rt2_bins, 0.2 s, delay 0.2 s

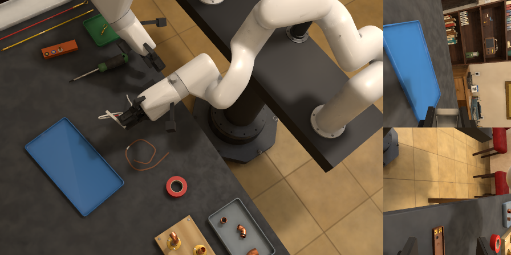R 482 -131 95, -21 73 -65, 9 68 73, 60. L 663 -4 140, 96 -6 -27, 26 -18 95, 24. Camera 926 374 1247, -32 -21 -92, -78 61 13

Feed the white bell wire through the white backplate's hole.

0 130 122 134 128 128 128 83 155 125 141 124 128 143 255
